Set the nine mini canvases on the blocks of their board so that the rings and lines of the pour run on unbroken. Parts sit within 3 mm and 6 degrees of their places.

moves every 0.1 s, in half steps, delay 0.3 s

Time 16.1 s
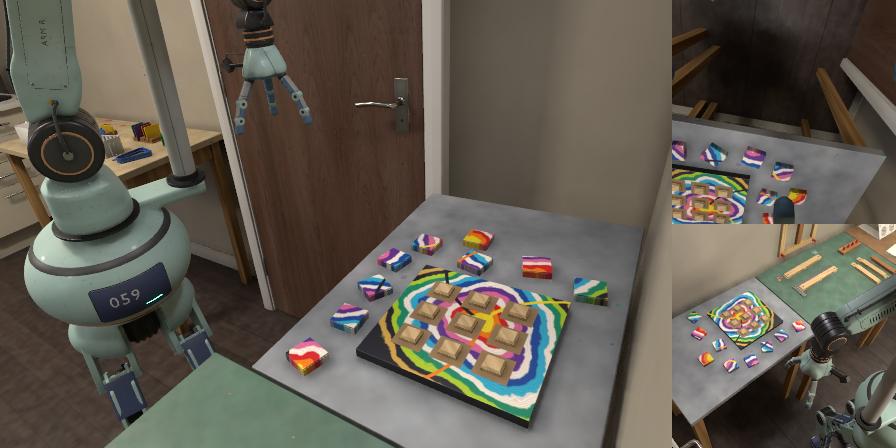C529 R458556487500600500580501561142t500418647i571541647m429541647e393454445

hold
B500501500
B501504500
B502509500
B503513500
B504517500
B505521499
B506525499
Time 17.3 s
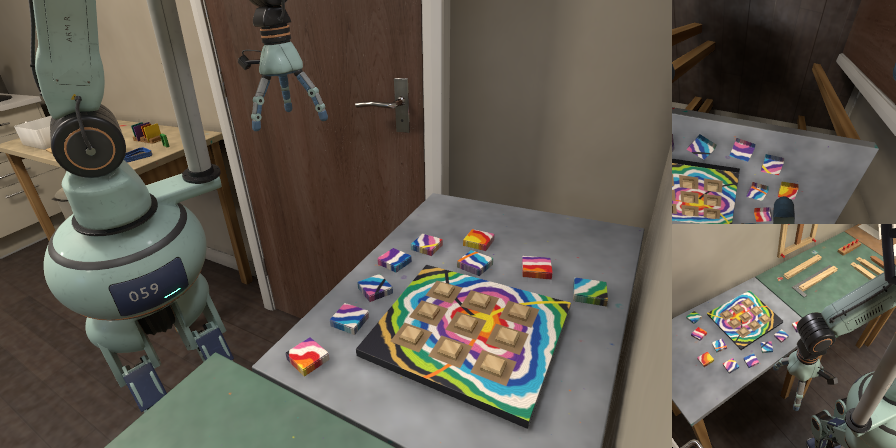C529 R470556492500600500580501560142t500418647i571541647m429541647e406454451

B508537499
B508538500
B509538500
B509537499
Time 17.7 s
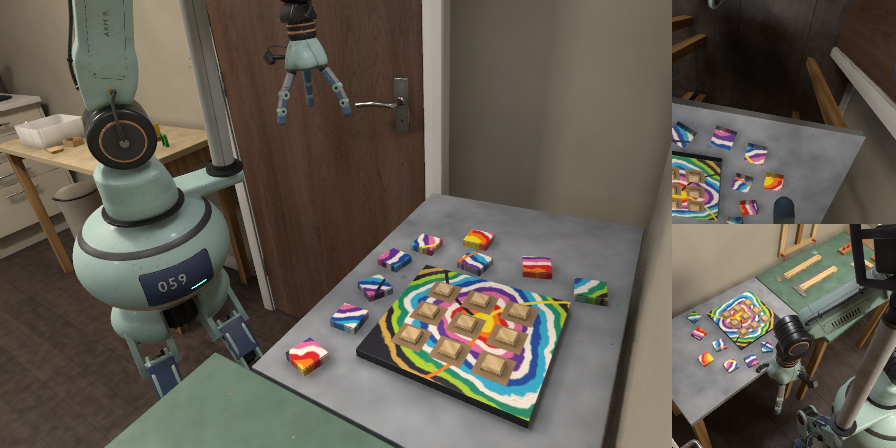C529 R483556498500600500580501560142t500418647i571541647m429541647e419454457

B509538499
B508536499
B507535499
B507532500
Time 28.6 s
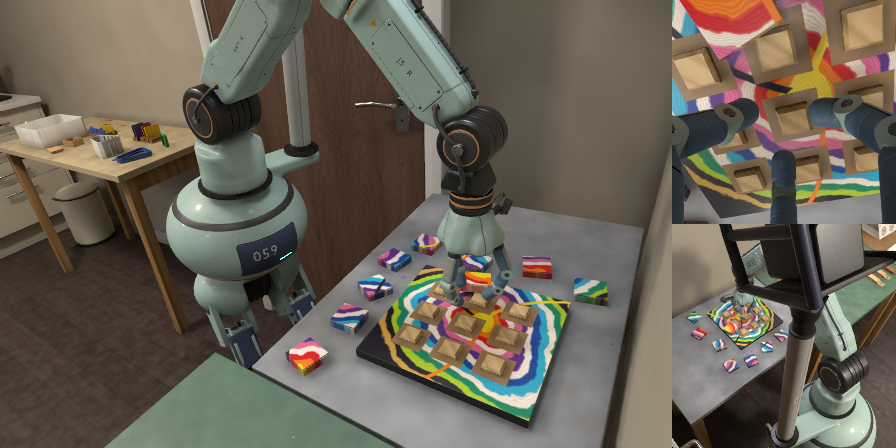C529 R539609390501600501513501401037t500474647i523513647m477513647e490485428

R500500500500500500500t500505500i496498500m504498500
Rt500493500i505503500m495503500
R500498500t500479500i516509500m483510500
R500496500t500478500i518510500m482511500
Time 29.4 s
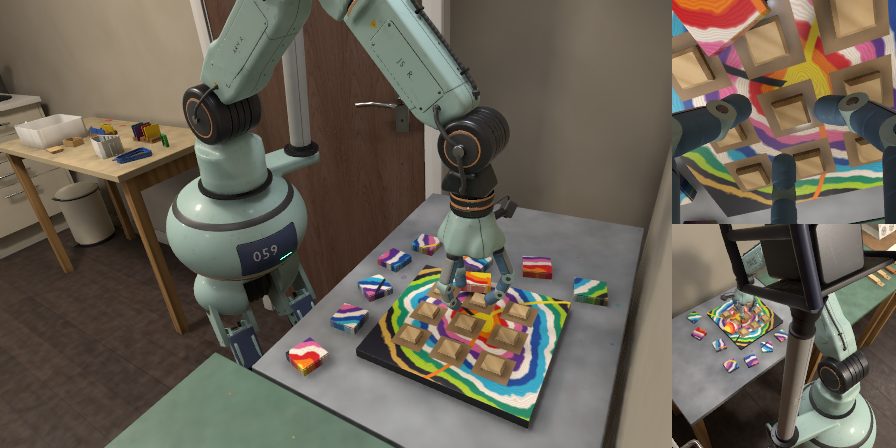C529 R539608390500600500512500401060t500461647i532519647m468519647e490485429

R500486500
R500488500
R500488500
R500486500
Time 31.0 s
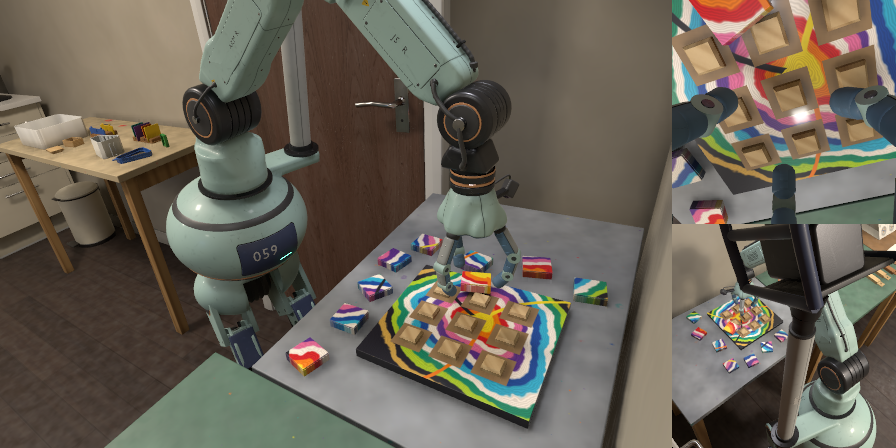C529 R539600390500600500512500401068t500458647i536521647m464521647e487481431

R508436517
R520442544
R533458569
R541478584
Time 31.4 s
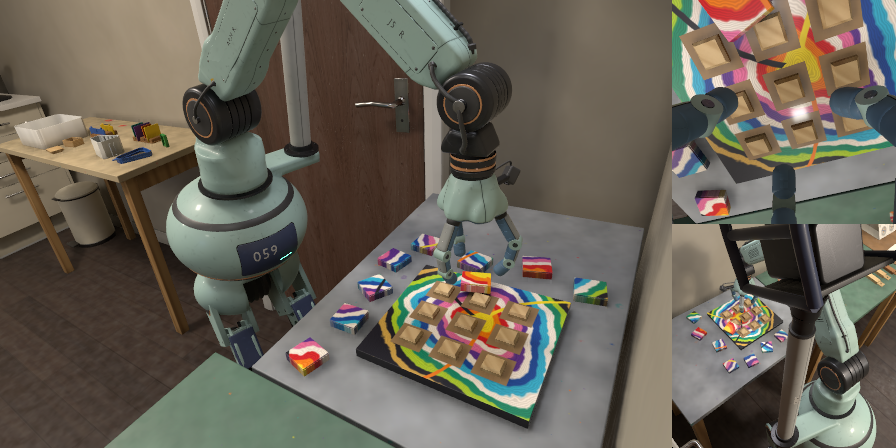C529 R540591392500600499512499401068t500458647i536521647m464521647e484476435

R547492591
R545500590
R545502592
R545500592
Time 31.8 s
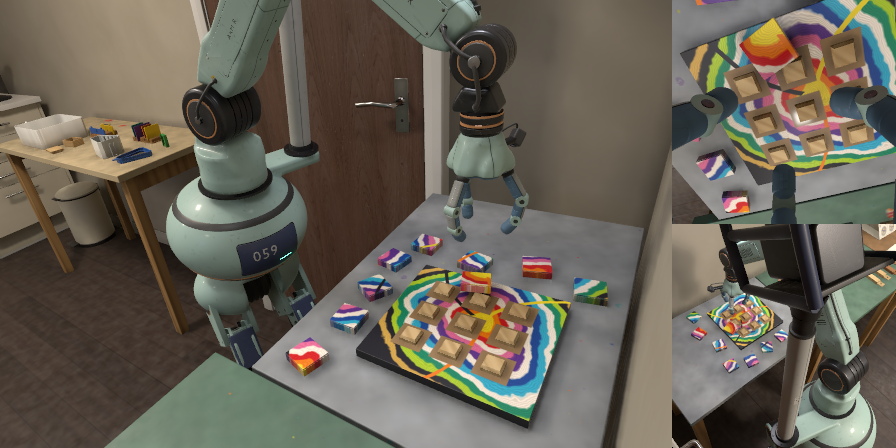C529 R548585409500600499512499401068t500458647i536521647m464521647e485473443

R545500592
R545500592503500499500
R544500588
R540500581
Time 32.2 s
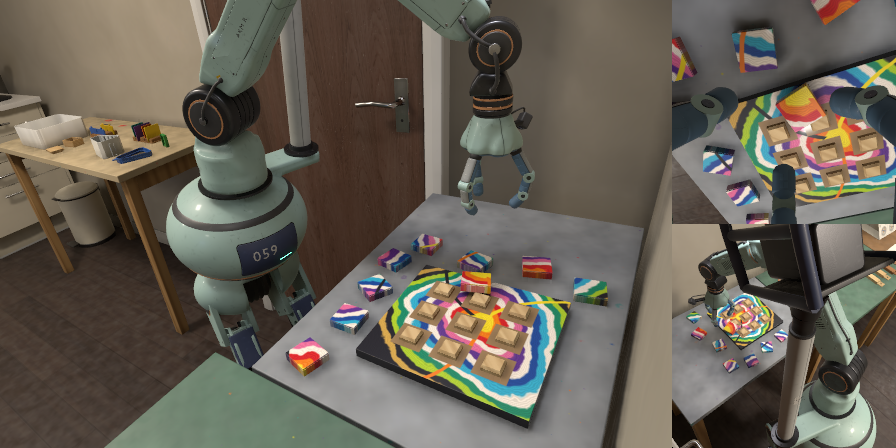C529 R558585429500600499512499401068t500458647i536521647m464521647e490473451

R535500570
R526500551
R515500531
R507500514
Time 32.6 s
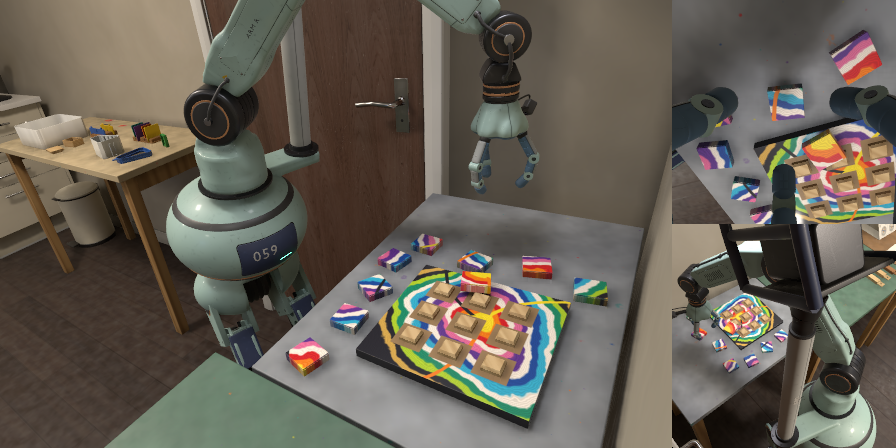C529 R567585446500600499512499401068t500458647i536521647m464521647e495475457

hold
hold
hold
R495504491499500502500
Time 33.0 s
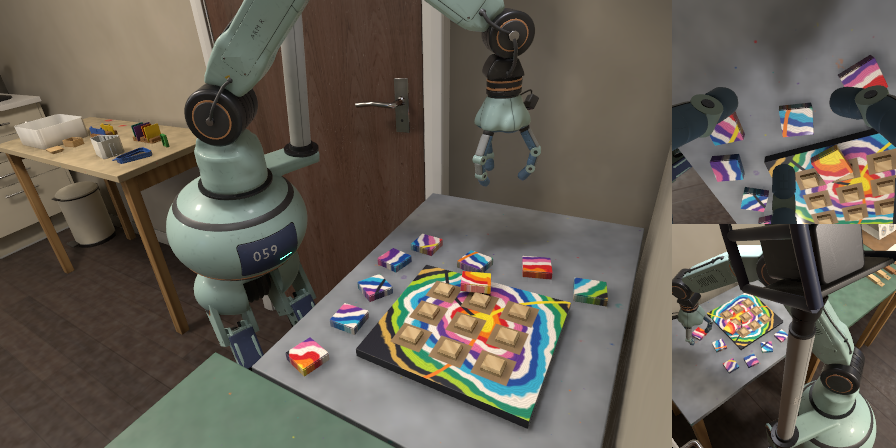C529 R569585451500600500512500401068t500458647i536521647m464521647e496475459

R489512480
R481522463497498503500
R473530448495498507500
R463536435492498508500
R460542428492498508500
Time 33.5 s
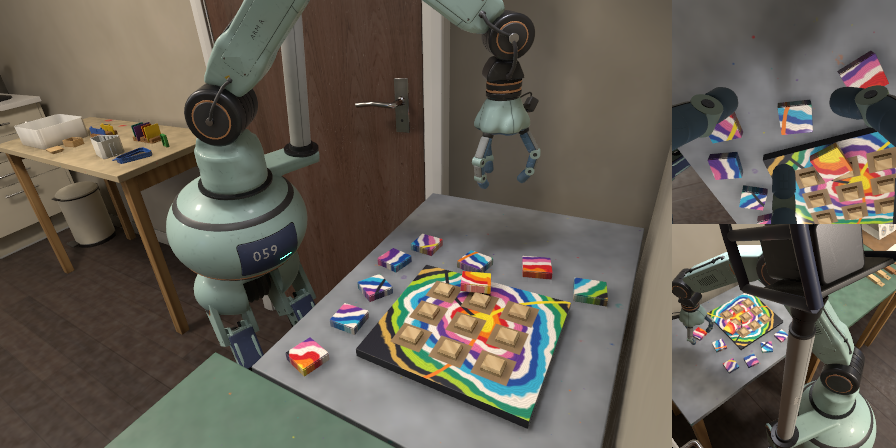C529 R567587448499600499512499401068t500458647i536521647m464521647e496476457

R459544425491498509500
R459544425491496509500
R460544423491496509500
R459544425491498509500
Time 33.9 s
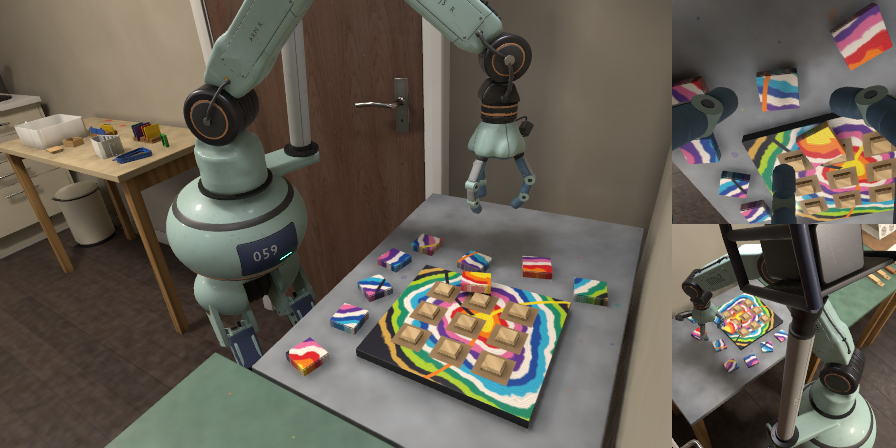C529 R559595433494600494514495401068t500458647i536521647m464521647e497479451

R464544434492498508500
R471542448493498506500
R482534466496498505500
R490524483497500503500
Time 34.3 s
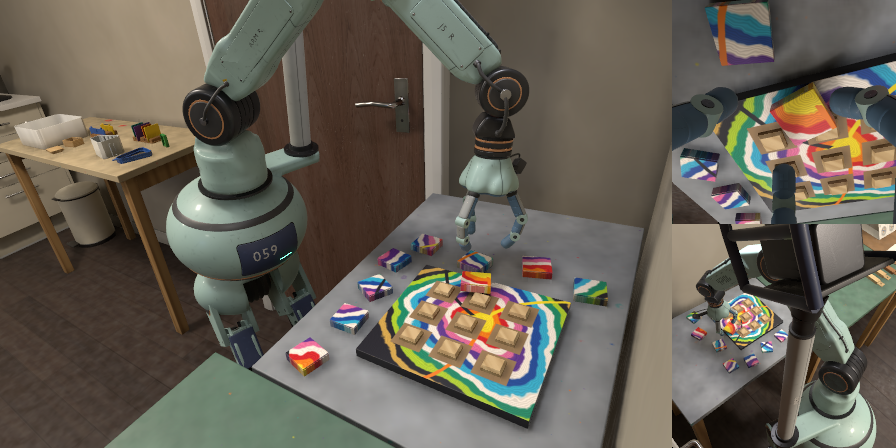C529 R550605417487599489516491402068t500458647i536521647m464521647e499484444

R496512494497500501500
hold
hold
hold
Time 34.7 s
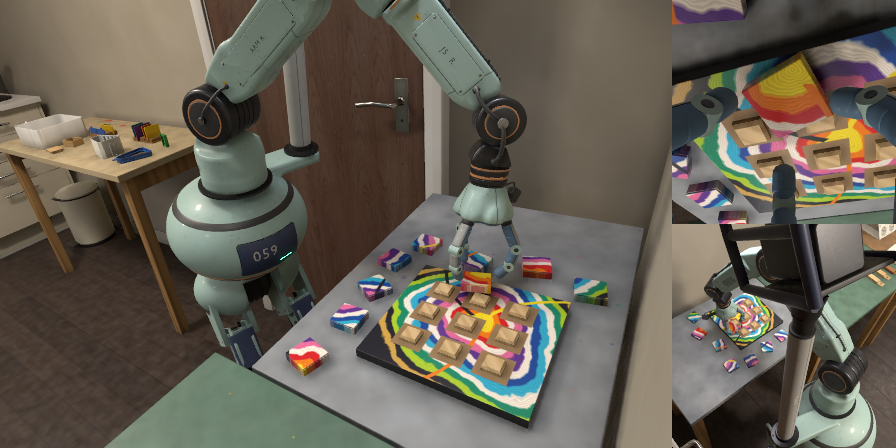C529 R547611410484598486518489402068t500458647i536521647m464521647e500487441

R502504505500496496500
R504510511501492494500
R501516507500494496500
R498522499501498498500
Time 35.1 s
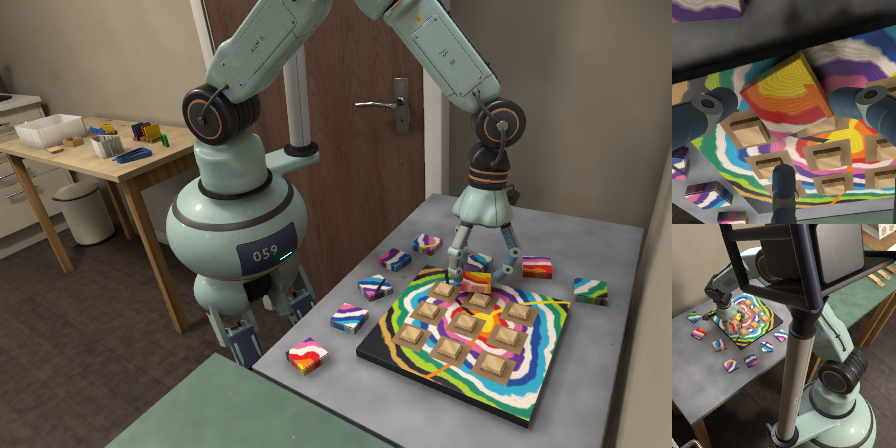C529 R547612411486598485519488402068t500458647i536521647m464521647e500486442

R497522497
R497518497
R498510499
hold
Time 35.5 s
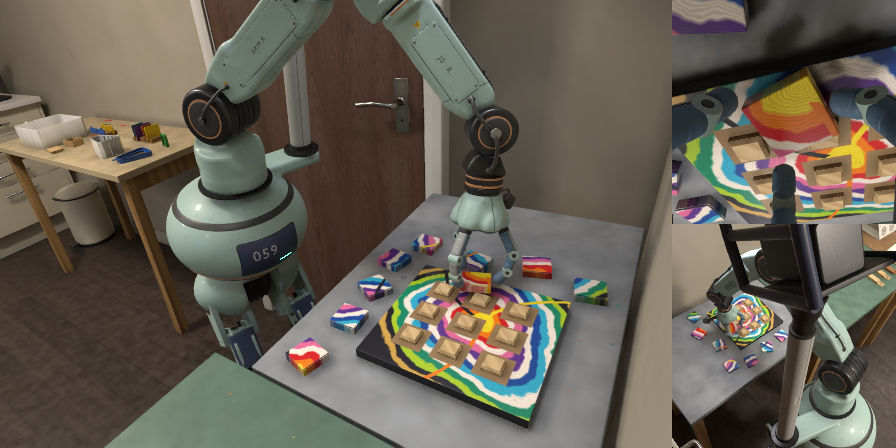C529 R547616411488598486521488403068t500458647i536521647m464521647e501488441

hold
R500500500497498492500t500505500i496498500m505497500
R500498500495498487500
R497498501495498491500t500505500i496498500
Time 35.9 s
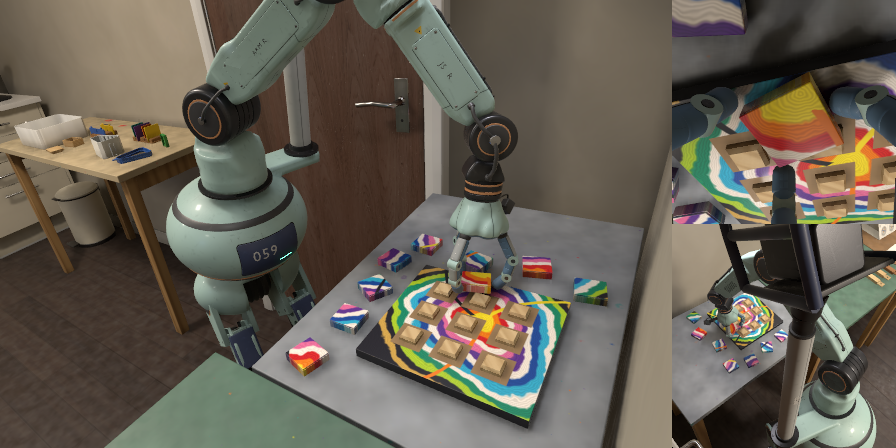C529 R546617411488598486521488403068t500458647i536521647m464521647e502489441

R500500500t500506500i496497500m505497500
Rt500503500i496497500m505497500
Rt500503499i497498499m504498499
Rt500504498i495497498m506496497
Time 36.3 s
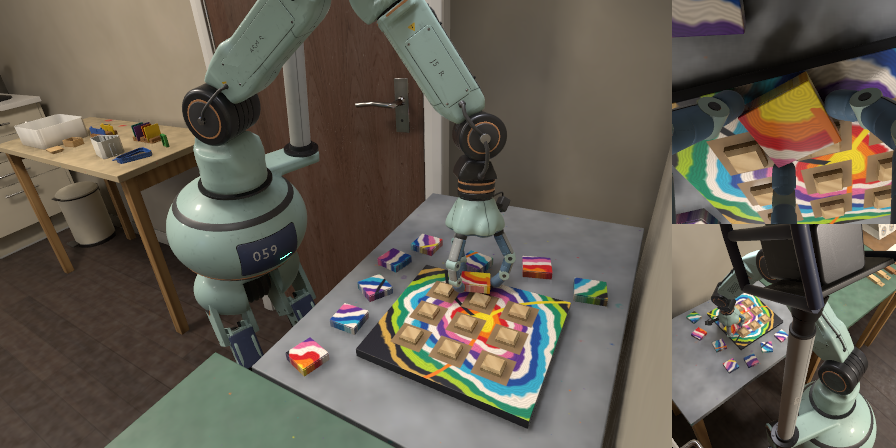C529 R546617411494598483521484404058t500463647i533519647m468518647e500486441

R500498500t500505498
R501492498504502506500t500506499i495498499m506495499
R502482501507502510500t500506499m505495499
R507468514508502506500
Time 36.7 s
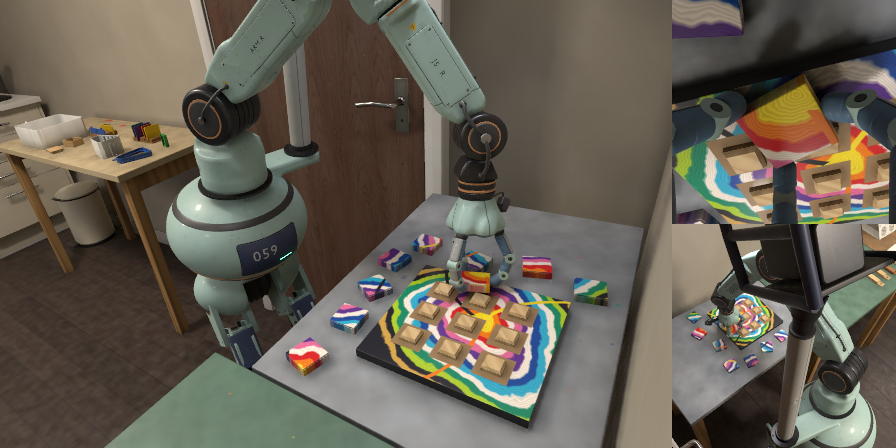C529 R547617411494598483521484404054t500464646i530517646m470518646e500486441

R517458530506502501500
R529466552506500496500
R539480570507500494500
R542494573506500496500
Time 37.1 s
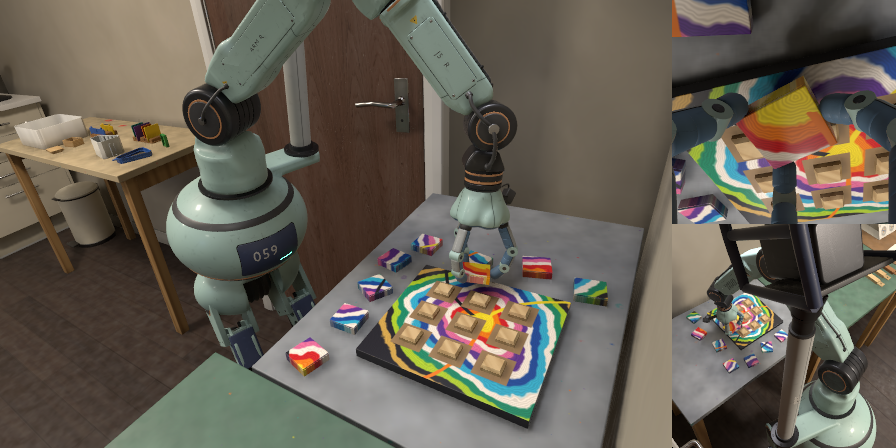C529 R548611414490599487521490403053t500465646i530517646m470518647e499485443

R545498577507500494500
R544500579507500494500
R545502577507500494500
R544510574507500494500
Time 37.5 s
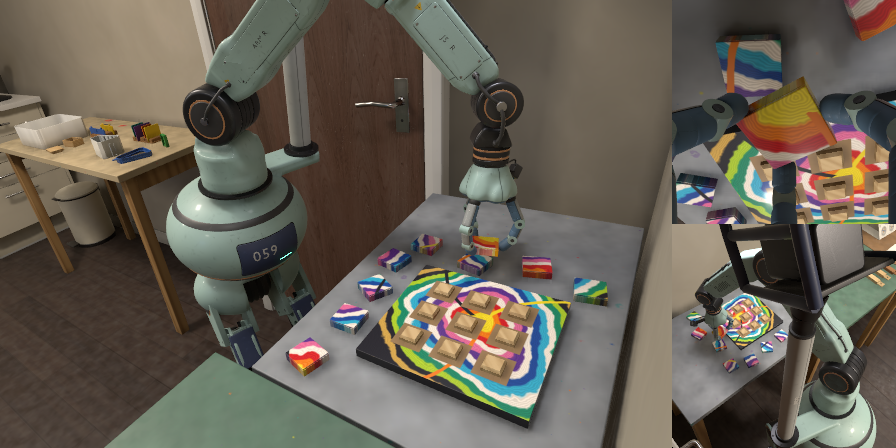C529 R557608430494599492520493402053t500465646i529518646m470517647e501484450

R540520568507500494500
R529538552507500494500
R520550533507500494500
R511544516
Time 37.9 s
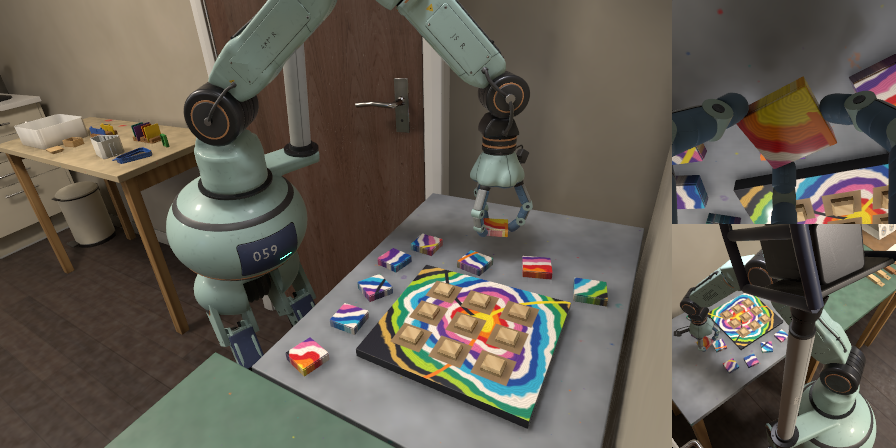C529 R567610446497600496520497402053t500465646i529518646m470517647e506487456

R502530505
R500520500501500498500
R500520500
R500514500
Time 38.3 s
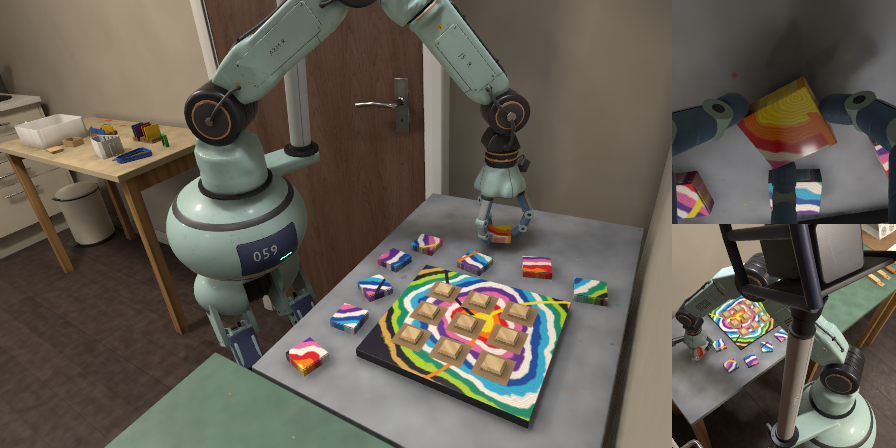C529 R569619451500600499520499402053t500465646i529518646m470517647e511492457

R500508500
hold
hold
hold
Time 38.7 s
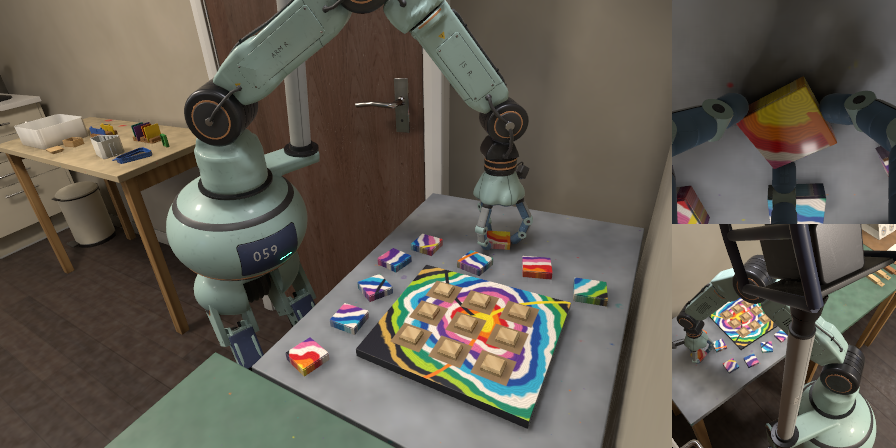C529 R569622451500600500520499402053t500465646i529518646m470517647e512494457

Rt500503499i499499499m503497499
R499500497502500501500t500501500i499500500m501500500
Rt500498500i502501500m498501500
R500500500t500496500i504502500m496502500
R500490500t500493500i506503500m494503500
R500480500
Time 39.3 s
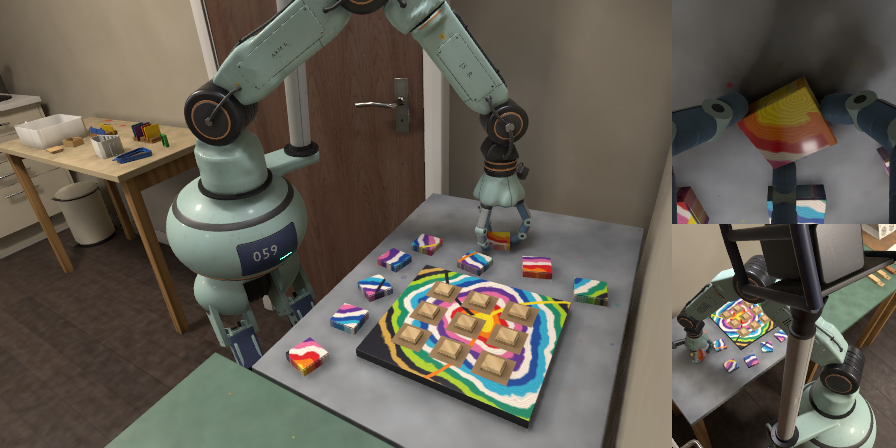C529 R569622451500600500520500402055t500464647i530518646m469518647e512494456

R500476500t500497500
R500476500
R500484500
hold
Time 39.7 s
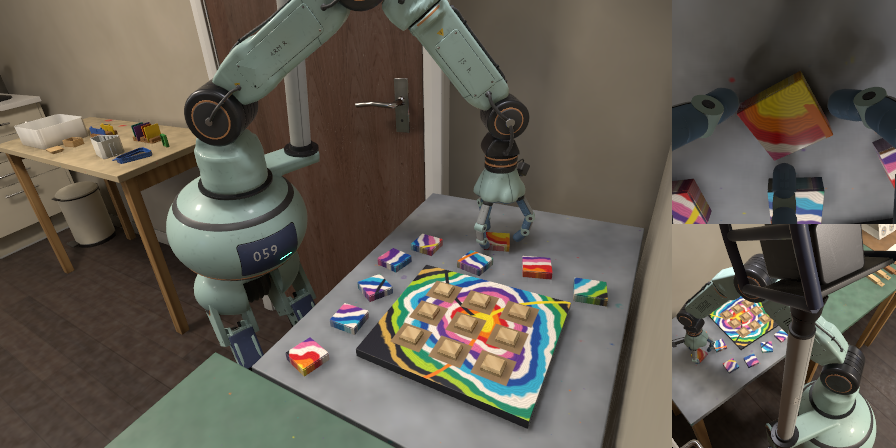C529 R569619451500600500520500402067t500458647i535521646m464521647e511492456

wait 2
R497500501
R497500503
R494502504
hold
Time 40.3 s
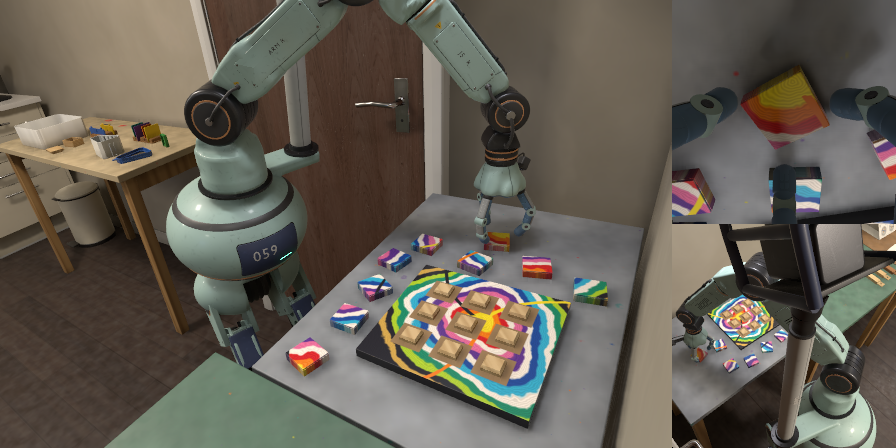C529 R569617451500600500520500402068t500458647i536521646m464521647e510491457

R497500501
hold
hold
hold
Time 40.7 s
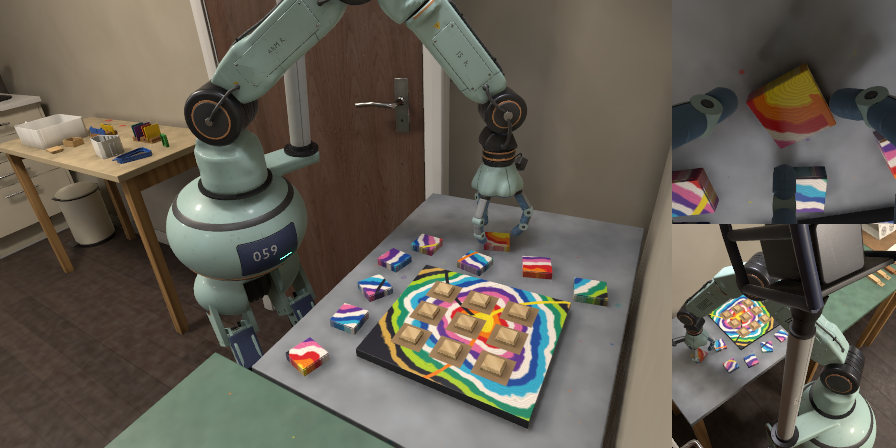C529 R568617451500600500520500402068t500458647i536521646m464521647e509490457

R503514499
R503526497498500499500
R503528499
R500520500
R500512500
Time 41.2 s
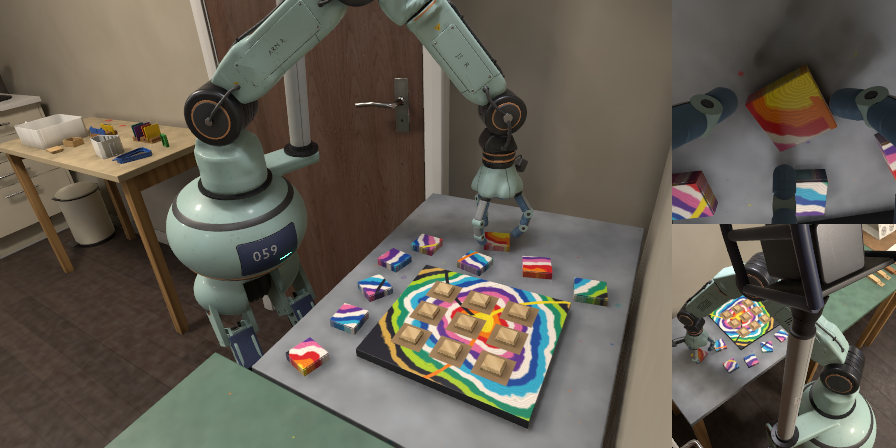C529 R569620451500600500520500402068t500458647i536521646m464521647e511492457

hold
hold
hold
R498498499502502501500t500505500i496498501m504497500
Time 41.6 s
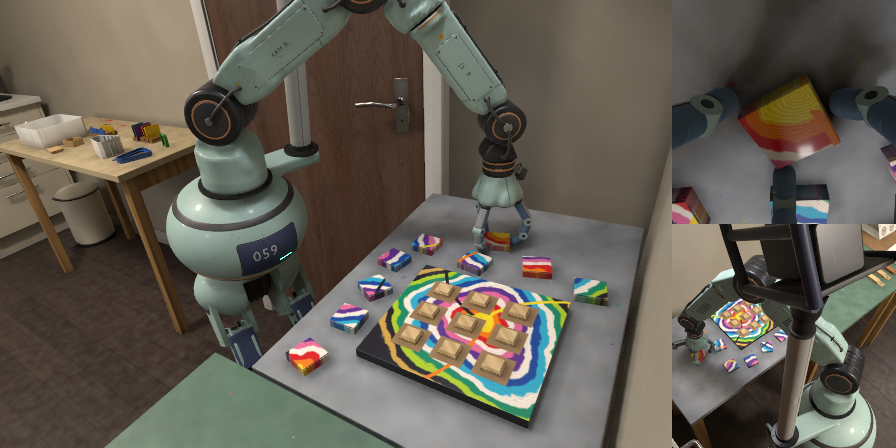C529 R569623451500600499520499402068t500458647i536521646m464521647e512494456

hold
R500498500t500505500i496498500m504497500
Rt500505500i496497500m505497500
Rt500505500i496497500
Rt500501500i499499500m502499500
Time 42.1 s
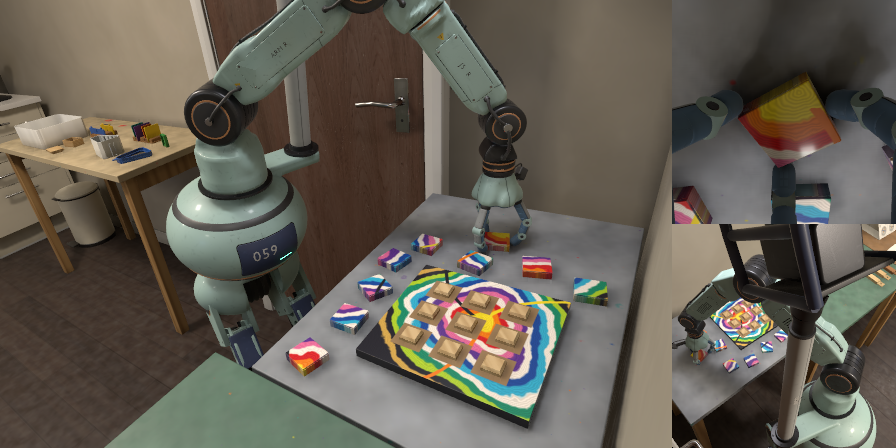C529 R569622451500600500519500402059t500463647i533519647m467519647e512494456

Rt500504499i495497498m506496498
Ri494497498
R500496500t500506498i494497498m507496498
R500488500
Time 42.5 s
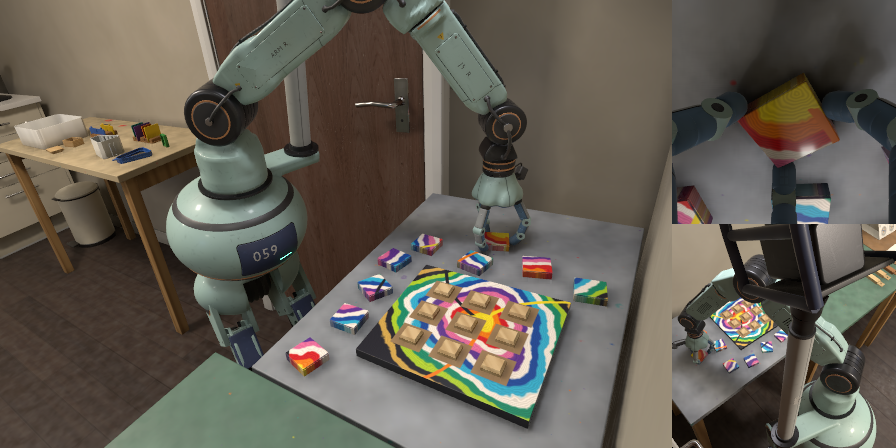C529 R569622451500600500519500402056t500464647i531518647m468518647e512494456

R499470497500502500500i497498500m506495499
R495454491
R484444471500504500500i496498499
R475442447500508500500
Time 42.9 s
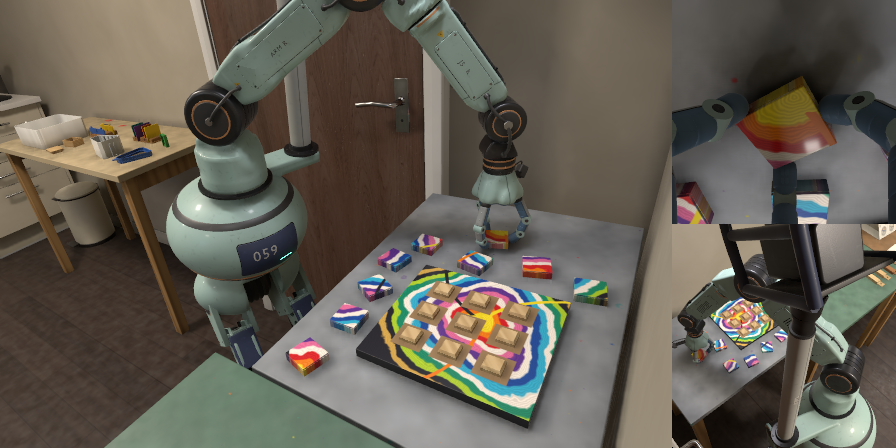C529 R569619451500600500519500402053t500466646i529517646m470518646e510492456

R466462428499510502500
R460486417499510502500
R457496411500510500500
R457500411500510500500
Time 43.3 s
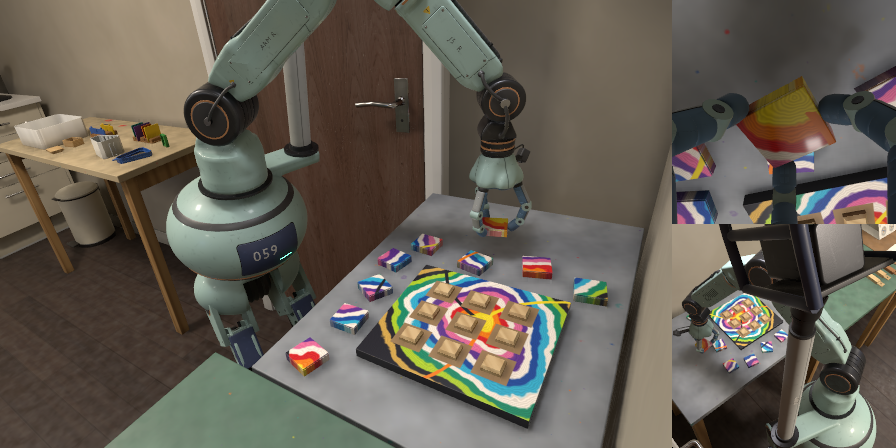C529 R564608441500600500514500401052t500466646i529517646m470518647e503484452

R458500411499510502500
R458500411499510502500m505495498
R458500411500510500500
R457500409498512499500
